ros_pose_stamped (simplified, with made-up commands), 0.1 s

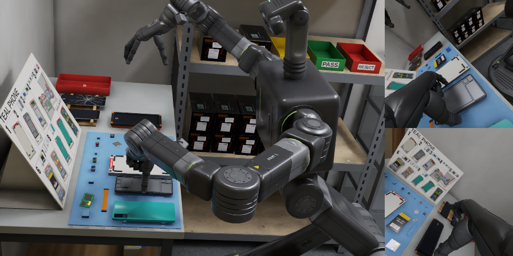R 451 -224 253, 0 0 -100, 100 0 0, 96, tips 15 -12 123, 21 106 124, 4 106 125, -13 107 122, -28 104 102. L 456 110 35, 0 0 -100, 5 100 0, 55, tips 15 1 125, 15 -94 126, 6 -44 74, -9 -40 66, -21 -39 60. Base. Camera 548 1324 886, -15 -86 -48, -99 11 11
right_pose: {position: {x: 0.4510, y: -0.2242, z: 0.2533}, orientation: {x: -0.707, y: -0.707, z: 0.001, w: 0.001}}
right_gripper: {position: 0.0960}
right_thumb: {thumb_x: 0.0149, thumb_y: -0.0120, thumb_z: 0.1231}
right_index: {index_x: 0.0211, index_y: 0.1056, index_z: 0.1242}
right_middle: {middle_x: 0.0039, middle_y: 0.1063, middle_z: 0.1253}
right_ring: {ring_x: -0.0126, ring_y: 0.1067, ring_z: 0.1216}
right_little: {little_x: -0.0282, little_y: 0.1044, little_z: 0.1022}
left_pose: {position: {x: 0.4560, y: 0.1095, z: 0.0350}, orientation: {x: -0.025, y: -1.000, z: 0.000, w: 0.001}}
left_gripper: {position: 0.0548}
left_thumb: {thumb_x: 0.0148, thumb_y: 0.0008, thumb_z: 0.1245}
left_index: {index_x: 0.0147, index_y: -0.0940, index_z: 0.1255}
left_middle: {middle_x: 0.0061, middle_y: -0.0439, middle_z: 0.0742}
left_ring: {ring_x: -0.0095, ring_y: -0.0404, ring_z: 0.0662}
left_little: {little_x: -0.0214, little_y: -0.0393, little_z: 0.0599}
base: {forward: 0.0000, left: 0.0000, turn_left: 0.000}

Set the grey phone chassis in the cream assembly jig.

right_pose: {position: {x: 0.4510, y: -0.2240, z: 0.2533}, orientation: {x: -0.707, y: -0.707, z: 0.001, w: 0.002}}
left_pose: {position: {x: 0.4565, y: 0.1102, z: 0.0239}, orientation: {x: -0.025, y: -1.000, z: -0.001, w: 0.001}}
left_gripper: {position: 0.0547}
left_thumb: {thumb_x: 0.0149, thumb_y: 0.0007, thumb_z: 0.1246}
left_index: {index_x: 0.0148, index_y: -0.0942, index_z: 0.1255}
left_middle: {middle_x: 0.0061, middle_y: -0.0438, middle_z: 0.0742}
left_ring: {ring_x: -0.0095, ring_y: -0.0404, ring_z: 0.0663}
left_little: {little_x: -0.0213, little_y: -0.0393, little_z: 0.0600}
base: {forward: -0.0001, left: 0.0000, turn_left: 0.000}
